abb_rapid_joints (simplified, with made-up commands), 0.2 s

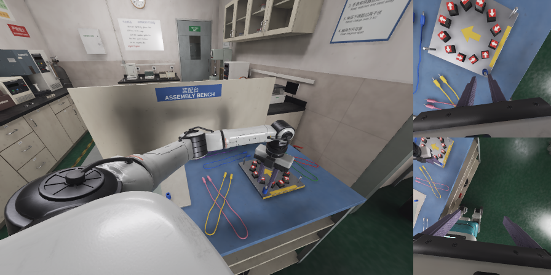R joints 150 32 -101 85 -39 115 -120, 335 -164 524, 0 0 -100, 0 -100 0, 128. L joints 69 33 -64 70 -112 96 44, 573 253 88, 1 1 -100, 21 -98 -1, 34. Torso joints 404. Base. Head 54 32. Camera 123 72 575, 50 68 -53, 81 -59 0
T_ROB_R: MoveAbsJ [150.0,31.7,-100.8,84.8,-39.4,114.7,-120.2], v10, fine, tool0;
T_ROB_R: g_MoveTo 128.0;
T_ROB_L: MoveAbsJ [68.9,32.7,-64.1,70.0,-112.3,96.2,44.1], v10, fine, tool0;
T_ROB_L: g_MoveTo 33.6;
Set_torso [403.8];
Set_base [0.0,0.0,0.0];
Set_head [53.7,32.0];

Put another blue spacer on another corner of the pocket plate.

T_ROB_R: MoveAbsJ [150.0,31.6,-100.8,84.8,-39.4,114.7,-120.2], v10, fine, tool0;
T_ROB_L: MoveAbsJ [66.7,42.3,-61.5,82.7,-110.1,98.6,51.4], v300, fine, tool0;
